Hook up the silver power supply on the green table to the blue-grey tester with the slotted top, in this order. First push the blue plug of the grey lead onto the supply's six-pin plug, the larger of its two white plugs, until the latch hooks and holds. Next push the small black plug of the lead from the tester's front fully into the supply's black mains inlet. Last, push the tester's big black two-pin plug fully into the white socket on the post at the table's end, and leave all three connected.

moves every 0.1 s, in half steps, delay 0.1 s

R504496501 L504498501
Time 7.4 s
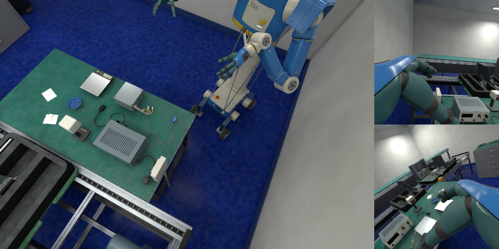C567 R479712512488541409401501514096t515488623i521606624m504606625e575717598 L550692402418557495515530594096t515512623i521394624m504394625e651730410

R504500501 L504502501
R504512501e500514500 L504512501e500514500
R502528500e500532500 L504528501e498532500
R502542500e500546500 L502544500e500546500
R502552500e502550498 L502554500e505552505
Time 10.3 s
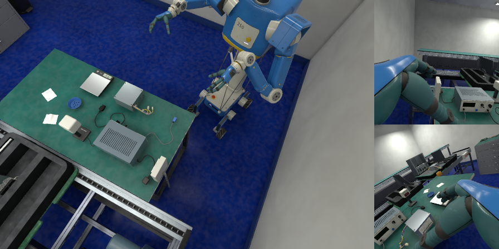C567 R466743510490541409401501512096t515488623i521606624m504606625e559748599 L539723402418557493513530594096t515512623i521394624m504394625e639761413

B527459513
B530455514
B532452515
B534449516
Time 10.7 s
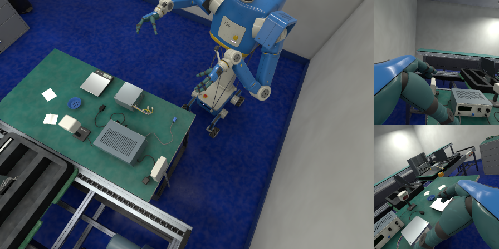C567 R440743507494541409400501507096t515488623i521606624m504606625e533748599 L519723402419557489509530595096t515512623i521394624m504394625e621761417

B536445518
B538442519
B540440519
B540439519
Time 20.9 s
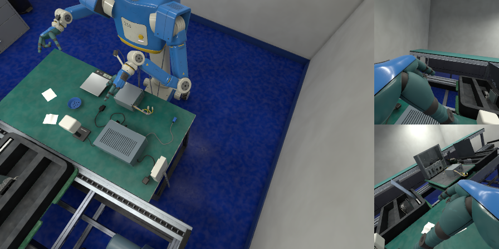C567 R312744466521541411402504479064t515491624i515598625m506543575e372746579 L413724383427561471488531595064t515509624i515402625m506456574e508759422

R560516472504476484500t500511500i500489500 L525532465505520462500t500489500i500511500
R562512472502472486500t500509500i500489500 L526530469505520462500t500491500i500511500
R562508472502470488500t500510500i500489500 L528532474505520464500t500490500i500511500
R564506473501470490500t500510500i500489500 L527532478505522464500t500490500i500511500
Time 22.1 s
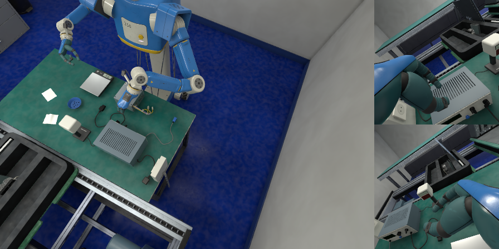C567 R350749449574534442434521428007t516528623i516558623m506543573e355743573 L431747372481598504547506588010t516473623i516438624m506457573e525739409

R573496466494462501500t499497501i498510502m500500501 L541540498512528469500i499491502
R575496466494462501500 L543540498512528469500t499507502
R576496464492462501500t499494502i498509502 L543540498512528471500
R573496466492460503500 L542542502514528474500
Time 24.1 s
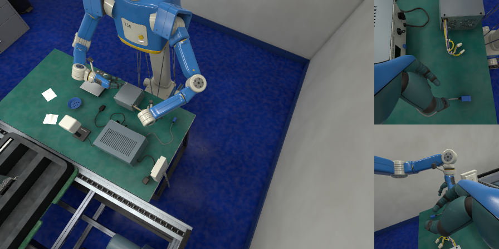C567 R419757420575551543555487418012t515527624i515566625m506543574e346759492 L473789377564568535575435489019t515477625i515430626m506457574e524733405

R560534476484462512500 L535536509535520507500e479498489
R558540478482462512500 L535538509535518511500e478506495
R555544479482462512500 L533536511534516517500e479504493
R553550479482462514500 L531534510533512523500e480508495
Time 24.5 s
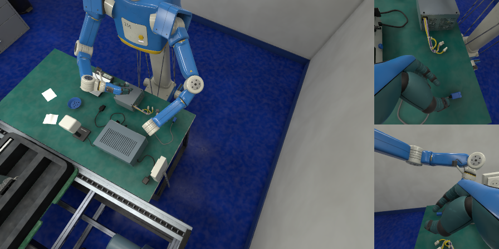C567 R431766415556562555578484439012t515527624i515566625m506543574e354756476 L481797379566562543575447461019t515477625i515430626m506457574e521733404

R551554481484464514500 L529532508531508526500
R549560483482464514500 L529532508528506530500
R544566486482464514500 L527530508524502534500
R540572487482464516500 L525528508517500537500
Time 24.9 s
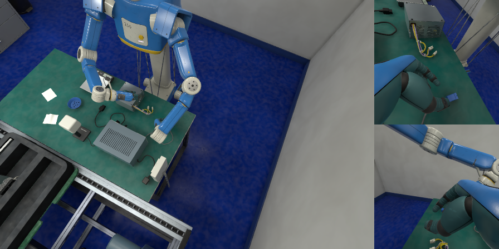C567 R440778411536573559591486462012t515527624i515566625m506543574e364752463 L486804381555565553582471450019t515477625i515430626m506457574e518736405

R538578489482462516500 L522528505511496540500
R536584491482464516500 L520526505504494541500
R533590493482464516500 L518524504498492540500
R529598496481464518500e584460451 L512514504496496526500
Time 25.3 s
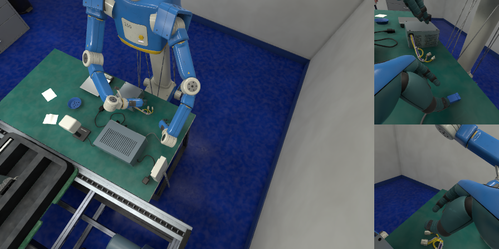C567 R446792409517581557598492483012t515527624i515566625m506543574e378748454 L489809381537573557587493452019t515477625i515430626m506457574e519740407

R525598497481466518500e588452452 L506504503498498512500
R510566497486478512500e561464468 L500498502500500502500
R502528498 L497496504
hold
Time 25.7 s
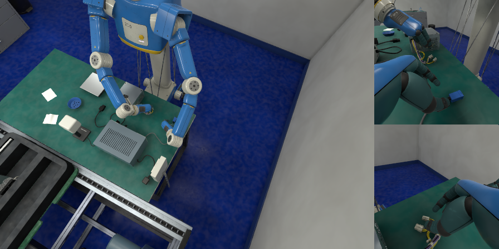C567 R449809408498586550600500503012t515527624i515566625m506543574e390741448 L490811381530577557588501453019t515477625i515430626m506457574e520740408

hold
hold
hold
hold
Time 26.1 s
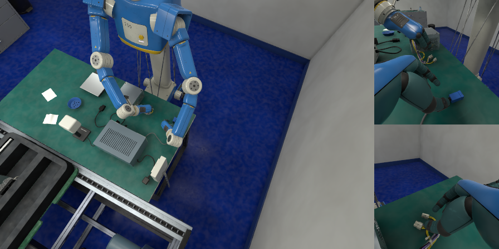C567 R449809408498587550600500503012t515527624i515566625m506543574e389741448 L490811381530577557588500453019t515477625i515430626m506457574e520740408

R499494506 L499494504
hold
hold
hold
L499496504
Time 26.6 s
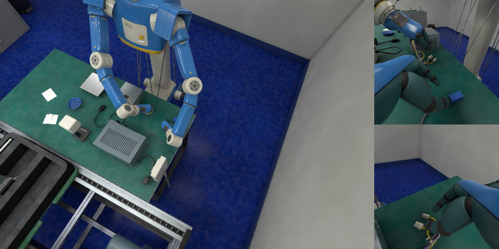C567 R449808408498587550600500502012t515527624i515566625m506543574e389742448 L490811382530577557588500453019t515477625i515430626m506457574e520740408

hold
R497506508 L504504513
R494530517e504500501 L512518530
R493546523e504500501 L520530543
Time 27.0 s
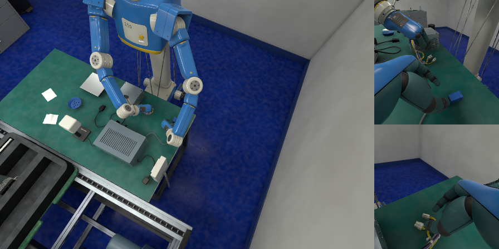C567 R449812410498587550600500503012t515527624i515566625m506543574e389742448 L491813385530577557588500453019t515477625i515430626m506457574e522741410

R493544521e508498499 L520532545
R496532516e512500498 L513528534
R497524510e516500498 L507520521
R497518508e516500498 L502516512
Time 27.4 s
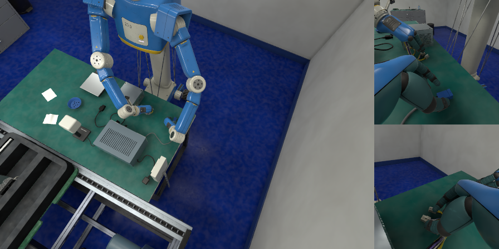C567 R448819412498587550600500503012t515527624i515566625m506543574e390742448 L494819390530577557588500453019t515477625i515430626m506457574e526743414

R497516506e518498499 L501514508
R499510506 L501512506
R499504504
L500500502
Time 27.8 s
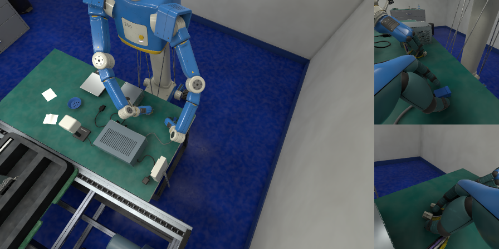C567 R448821412498587550600500502012t515527624i515566625m506543574e392742448 L495821391530577557588500453019t515477625i515430626m506457574e525745414

hold
hold
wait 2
R499498504500502500500t500506500i500496500 L500498502t500493500i499506500
R499500506 L500498500500498500500
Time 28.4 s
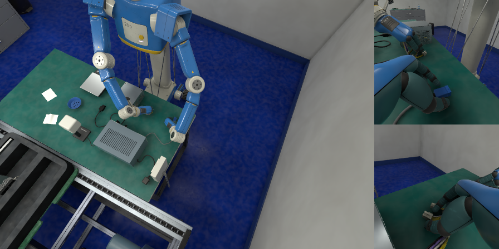C567 R448821412499587550600500502011t515528624i515565625m506543574e392742448 L495821391530577557588500453017t515476625i515431626m506457574e525745414

R499500506500502500500t500506500i500496500 Lt500494500i500506500
Rt500499500i501496500 Lt500495500i501507500
Ri501496500 Lt500495500i501507500
Ri501496500 Lt500495500i501507500
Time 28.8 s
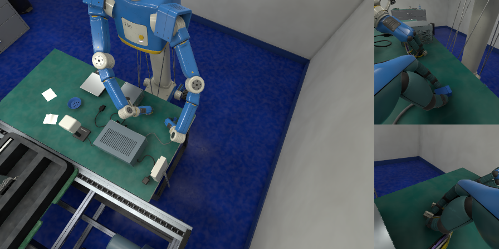C567 R448822412499587550600500501006t515530625i516560625m506543574e391742449 L494822390529577557589500454006t515469625i515438626m506457574e524745414

Ri500495500 Lt500496499i500505499
Ri500495500 Lt501490496i502512495m500500498
Rt500503499i500499499 Lt502483494i503518493m500500497
Rt500509498i501494497m500500499 Lt502481493i503518492m500500497
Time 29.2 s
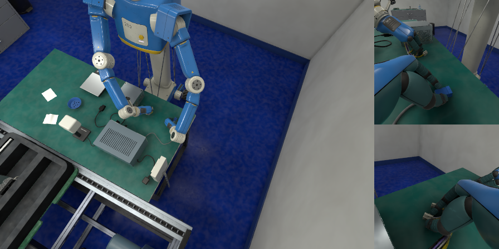C567 R448822412499587550600500501005t515530624i516556626m506543574e391742449 L495822390530577557589500454005t515469624i516441625m506456572e524745414

Rt501515496i502489495m500500497 Lt502480493i503517493m500500497
Rt500510497i501492497 Lm500500497
Rm500500497 Lt502481494m500500497
Rt500507498i501494498m500500497 Li503518493m500500497
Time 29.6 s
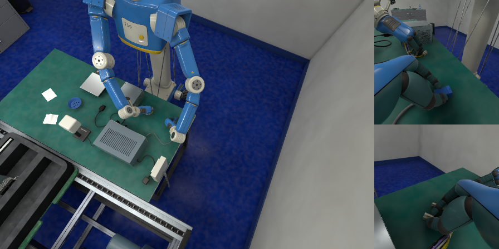C567 R448822412499587550600500501001t515533624i516555624m506544571e391742449 L494822390530577557589500454004t515468624i516440625m506456568e524745414

Rt500504499i500496499m500500497
R500494502500504500500m500500497e495494495 L499492504500492500500m500500497
R498490500500508500500m500500497e480492495 L499480504500478500500
R498488498500516500500t501506499m500500498e464496499 L497472506500466500500m500500497
R499490494500528500500i501496499 L492474511500460500500
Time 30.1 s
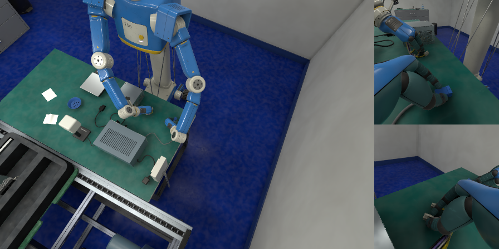C567 R448821412501587550600500498001t515533624i516554624m506544567e387742448 L494820391525576560592500461004t515468624i516440625m506456565e529744416

R499494492500538498500t500505499i500497499 L488480514500458500500
R497496490498544498500t500505499i501497499m500501499 L486484516500458500500m500499498
R497496490498544500500i501496499m500501498 L485486518500458500500
R497496490498544500500t500502499i500498499m500501497 L483488518500458498500e549492541
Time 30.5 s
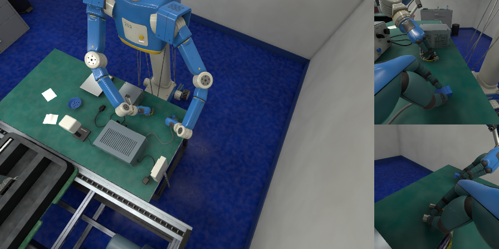C567 R448820409515587548595500470000t516538623i517551624m506545566e375744452 L491816393506576564600500491005t515468624i516440625m506455563e539744424

R499496490500542500500i500499500m500500499 L485488518500458498500
R499496490500544498500t500502500e455500516 L483488518500458500500
R499496490500544498500m500499502 L485490518500458500500
R499498492500542500500t500503499i500498499 L483492518500458500500
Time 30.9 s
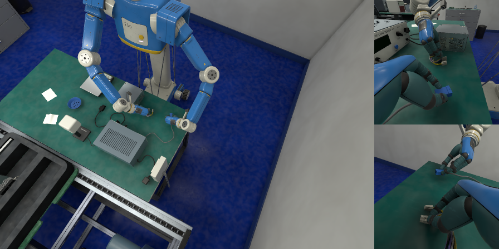C567 R449820407526587543585500447000t516538623i517551624m506545565e366744455 L488815396491576564599499516005t515468624i516440625m506455562e548742433

R499498492498542500500t500505499i501496499m500500501 L485494520500458500500
R499496490498542500500t500506498i501495498 L483494520502458502500
R499496492500536500500t500507498i501494498 L485496520502458500500
Rt500508497i501493497 L483496520500458500500
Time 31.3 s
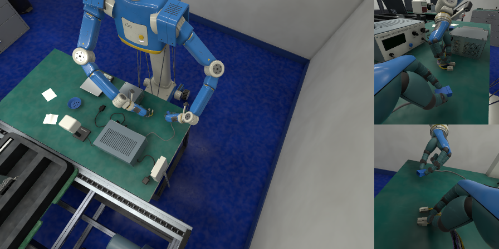C567 R449820405537587533567500426000t516539623i517550624m506544566e360742456 L484814399473576560591499542005t515468624i516440625m506455562e555741443

Rt500505498i500496498m500500498 L483498520500458500500
Rt500499500i500501500 L486496516500466500500
Ri500502501m500500499 L492496511500480500500
Ri500501501m500500502
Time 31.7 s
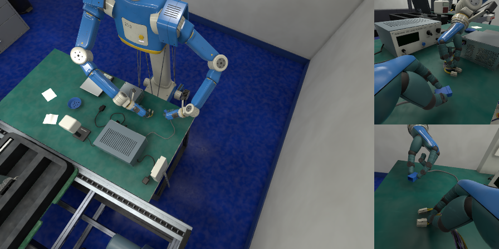C567 R449820404539587532563500422000t515538623i517551624m506544564e360741456 L481814402460575552578498563005t515468624i516440625m506455562e560739451

Rt500502500i500498500m500500503
Rt501509498i501491497
Rt502515494i503485493m500500499
Rt501514495i502487494m500500497
